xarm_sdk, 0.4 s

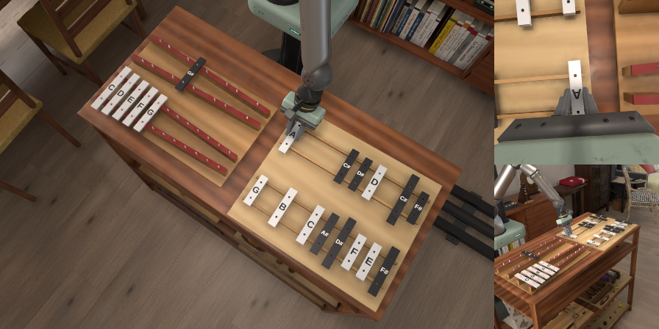R 457 317 888, 34 2 -94, 4 -100 0, 22. Base. Camera 900 503 1942, -26 -21 -94, -59 81 -2
arm.set_servo_cartesian([457.0, 316.8, 887.8, -180.0, -20.2, 2.4])
arm.set_gripper_position(170)
base.move(0.0, 0.0, 0.0)

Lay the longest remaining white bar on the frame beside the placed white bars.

arm.set_servo_cartesian([457.1, 316.6, 898.8, -179.9, -20.2, 2.4])
arm.set_gripper_position(100)
